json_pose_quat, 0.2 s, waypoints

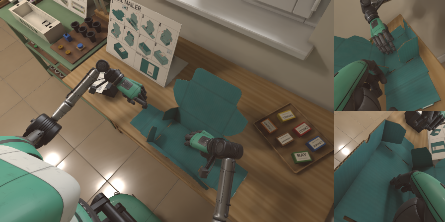R 520 -86 15, 4 1 -100, 2 100 1, 96, tips 16 -8 123, 21 106 124, 4 107 125, -13 107 122, -28 104 102. L 511 221 61, 5 -27 -96, -12 95 -27, 29, tips 16 -16 107, 16 -77 108, 6 -44 75, -10 -40 66, -21 -39 60. Base. Camera 257 -258 870, 33 39 -86, 66 -75 -9
{"right": {"position": [0.520, -0.086, 0.015], "rotation": [0.021, 0.011, 1.000, 0.007], "gripper": 0.096, "thumb": [0.016, -0.008, 0.123], "index": [0.021, 0.106, 0.124], "middle": [0.004, 0.107, 0.125], "ring": [-0.013, 0.107, 0.122], "little": [-0.028, 0.104, 0.102]}, "left": {"position": [0.511, 0.221, 0.061], "rotation": [0.014, -0.065, 0.988, -0.136], "gripper": 0.029, "thumb": [0.016, -0.016, 0.107], "index": [0.016, -0.077, 0.108], "middle": [0.006, -0.044, 0.075], "ring": [-0.010, -0.040, 0.066], "little": [-0.021, -0.039, 0.060]}, "base": [0.000, 0.000, 0.000]}

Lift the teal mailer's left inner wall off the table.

{"right": {"position": [0.519, -0.086, 0.008], "rotation": [0.016, 0.010, 1.000, -0.001], "middle": [0.003, 0.111, 0.125], "ring": [-0.013, 0.107, 0.121], "little": [-0.028, 0.105, 0.102]}, "left": {"position": [0.512, 0.221, 0.060], "index": [0.015, -0.077, 0.108], "ring": [-0.010, -0.041, 0.066]}}
